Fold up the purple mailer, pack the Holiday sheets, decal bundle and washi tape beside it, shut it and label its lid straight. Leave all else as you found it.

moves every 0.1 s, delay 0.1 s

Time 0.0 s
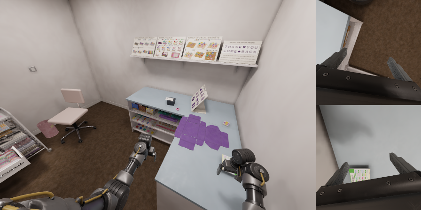C532 R611686332500600500404500527110e581640265 L480697367500600500404500527110e454643293 E516532

hold
E510502
E534506
E568511
E601517
E624520
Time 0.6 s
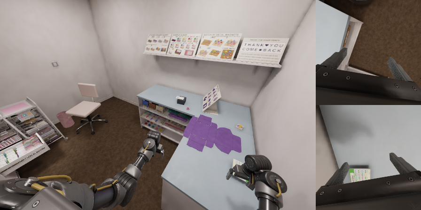C534 R626685314500600500409500541110e585639252 L501696369500600500409500541110e465642300 E525534

E630522
E618520
E590515
E554509
hold
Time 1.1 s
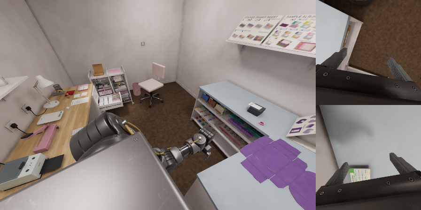C539 R652683231500600500448500585110e584637202 L579694345500600500448500585110e511640309 E559539

hold
hold
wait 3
E497500
E479503
E450507
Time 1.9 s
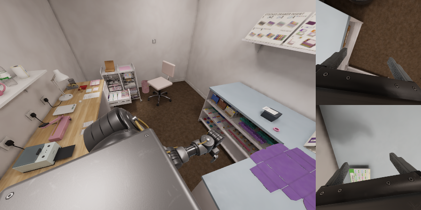C540 R652683222500600500452500588110e582637198 L585694341500600500452500588110e515640308 E562540

E415512
E384516
E363518
E355519
E362518
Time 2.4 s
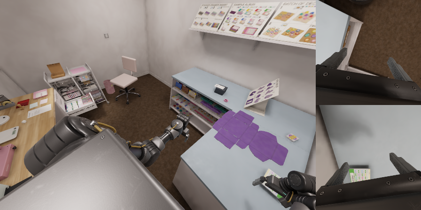C543 R641682286500600500420500560110e588636234 L532693367500600500420500560110e481639308 E537543

E383516
E415512
hold
hold
hold
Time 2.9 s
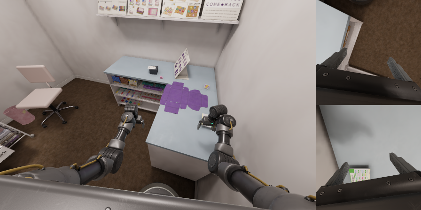C548 R589680354500600500400500507110e572634282 L453691362500600500400500507110e443638285 E505548

hold
hold
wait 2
B500500501
B501500505
B501500512
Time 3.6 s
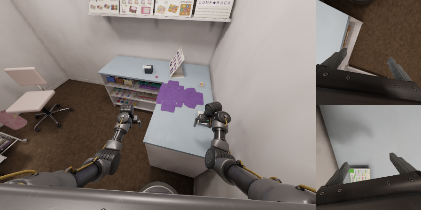C548 R585680356500600500400500505110e571634284 L449691361500600500400500505110e441638284 E503548

B502500520
B503500527
L498500500 B505500534
R498500501 B505500540
B506500547
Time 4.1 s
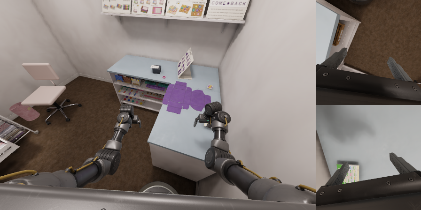C548 R585680357500600500400500505110e572634283 L449691361500600500400500505110e442638285 E503548

B506500553
L499500499 B507500559
B508500564
B509501569
R499500501 B509501574
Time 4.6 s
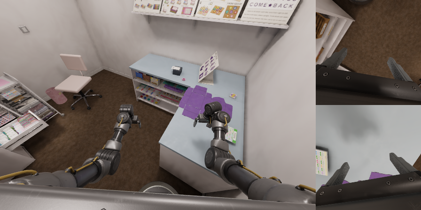C548 R585680357500600500400500505110e572634282 L449691361500600500400500505110e442638285 E503548

B509501578
B510501581
L499499499 B511501584
B511501585
B510501587
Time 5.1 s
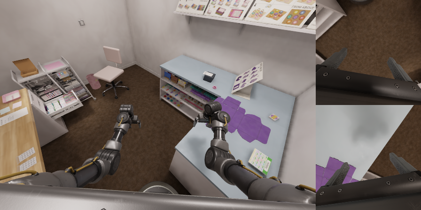C548 R585680357500600500400500505110e573634282 L449691361500600500400500505110e443638285 E503548

B511501589
R499499499 B511501589
B511501589
B510501589
B511501588
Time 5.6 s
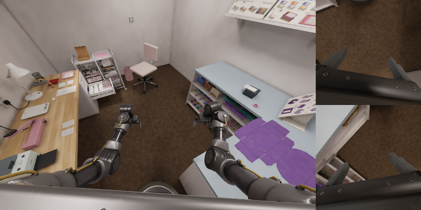C548 R585680357500600500400500505110e573634281 L449691361500600500400500505110e443638285 E503548

B511501585
B510501581
B509501580
B509501576
B509501572
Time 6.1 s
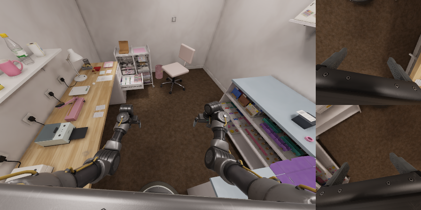C548 R585680357500600500400500505110e572634281 L449691361500600500400500505110e443638284 E503548

B508501567
R501500500 B508501562
L501500500 B507501556
B506501550
B505501543
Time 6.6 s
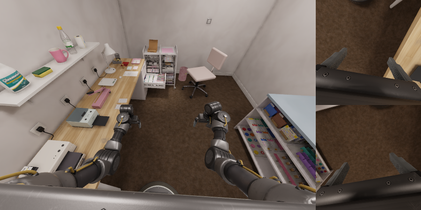C548 R585680357500600500400500505110e572634282 L449691361500600500400500505110e442638284 E503548

B505501537
R501500499 B504501531
R501500499 L501500500 B502501523
B501501516
R501500498 L502499500 B501501509
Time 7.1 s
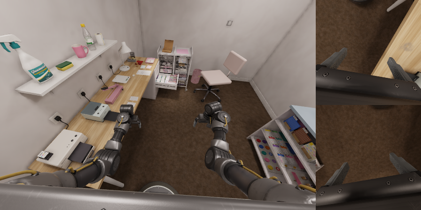C548 R585680356500600500400500505110e571634283 L449691361500600500400500505110e442638283 E503548

B502501502
R501500500 L501500500 B504500496
B509500490
B514500485
B520500479
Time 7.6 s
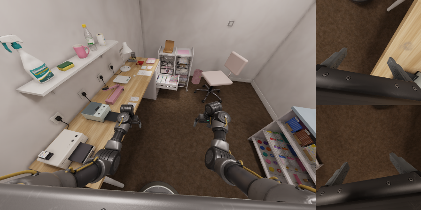C548 R585680357500600500400500505110e571634284 L450691361500600500400500505110e441638284 E503548

R501501501 B524500472
L501500501 B529499466
B534499461
B539499458
L501501501 B543498454
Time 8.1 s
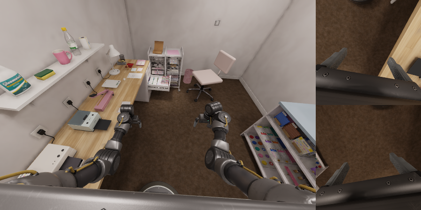C548 R586680357500600500400500505110e570634283 L450691361500600500400500505110e441638282 E503548

B548498448
R501501500 B552497445
B555497442
B559496438
R501500500 B562496436
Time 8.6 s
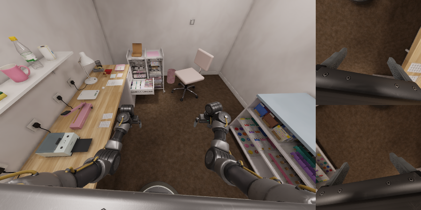C548 R586680356500600500400500505110e570634282 L450691361500600500400500505110e440637280 E503548

L501500501 B566495433
B568495432
B571494430
B573494429
B574494428
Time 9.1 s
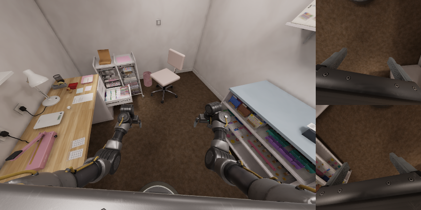C548 R586680356500600500400500505110e569634282 L450691361500600500400500505110e440637279 E503548

B576494427
B578494425
B580494424
R502501501 B579494424
B579493423
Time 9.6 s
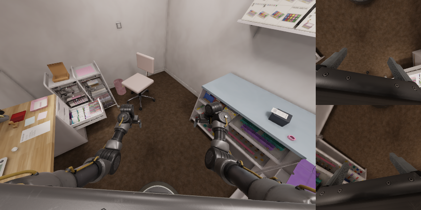C548 R586680356500600500400500505110e569634281 L450691361500600500400500505110e440637278 E503548

B580493423
B580493424
B578494426
B578494425
B577494426
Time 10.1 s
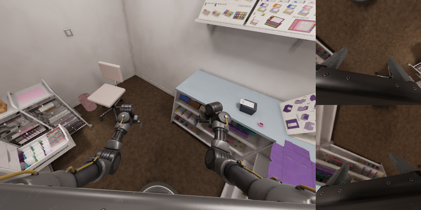C548 R586680356500600500400500505110e569634281 L450691361500600500400500505110e440637278 E503548

B574494428
B572494430
B570495433
B568495437
B565496440
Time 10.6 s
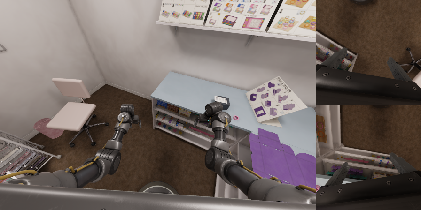C548 R586680356500600500400500505110e569634282 L450691361500600500400500505110e440637279 E503548

B563496442
R500500499 B559496446
R500500499 B555497449
B551497454
B547498458
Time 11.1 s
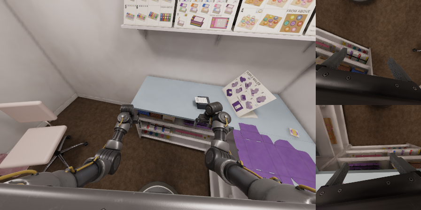C548 R586680356500600500400500505110e569634282 L450691361500600500400500505110e440637280 E503548

L499499498 B543498462
B538499467
B534499470
R500499499 B529499475
R499499499 B525499480
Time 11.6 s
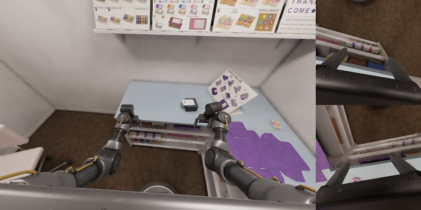C548 R586680356500600500400500505110e570634282 L450691361500600500400500505110e441637281 E503548

B520500484
R498499500 L498499499 B515500489
L498500499 B509500492
B505500495
hold
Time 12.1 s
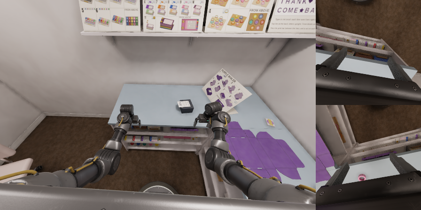C548 R585680356500600500400500505110e571634283 L449691361500600500400500505110e441637283 E503548

hold
hold
hold
hold
hold
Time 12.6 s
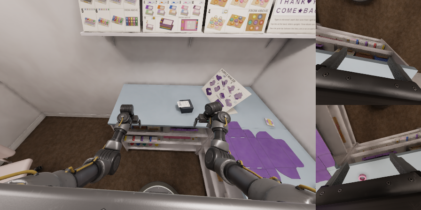C548 R585680356500600500400500505110e571634284 L449691361500600500400500505110e441638284 E503548

hold
hold
hold
L500498502501502501500
L500495506502505502500
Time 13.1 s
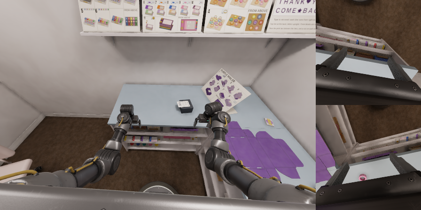C548 R585680356500600500400500505110e571634284 L449691361500600500400500505110e441638284 E503548

L500491511504508504500
L501486515506513507500
L503482518508518509500
L505478521510522511500
L508477521511525513500
